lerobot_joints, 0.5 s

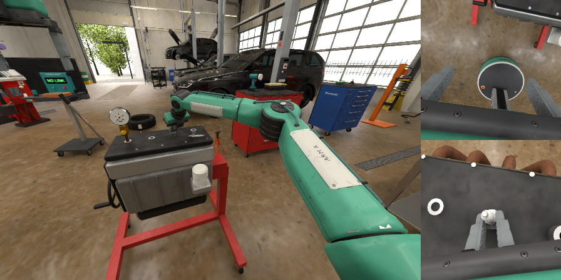R joints 108 16 -103 60 95 -59 25, 845 -58 38, 53 22 -82, 37 -93 -1, 16. L joints 148 16 -135 50 145 -111 21, 616 236 335, 0 0 -100, 0 -100 0, 110. Torso joints 447. Camera 146 -28 336, 84 -28 -47, -32 -95 0
{"right_j1.pos": 108.3, "right_j2.pos": 15.8, "right_j3.pos": -103.4, "right_j4.pos": 60.3, "right_j5.pos": 95.4, "right_j6.pos": -58.8, "right_j7.pos": 24.7, "right_grip.pos": 14, "left_j1.pos": 148.3, "left_j2.pos": 16.2, "left_j3.pos": -135.5, "left_j4.pos": 50.4, "left_j5.pos": 144.7, "left_j6.pos": -110.8, "left_j7.pos": 21.4, "left_grip.pos": 100, "t1.pos": 447.4}

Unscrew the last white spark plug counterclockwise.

{"right_j1.pos": 100.3, "right_j2.pos": 13.1, "right_j3.pos": -87.9, "right_j4.pos": 39.9, "right_j5.pos": 114.5, "right_j6.pos": -72.5, "right_j7.pos": -38.9, "right_grip.pos": 0, "left_j1.pos": 148.4, "left_j2.pos": 16.2, "left_j3.pos": -135.5, "left_j4.pos": 50.4, "left_j5.pos": 144.6, "left_j6.pos": -111.0, "left_j7.pos": 21.4, "left_grip.pos": 100, "t1.pos": 447.0}
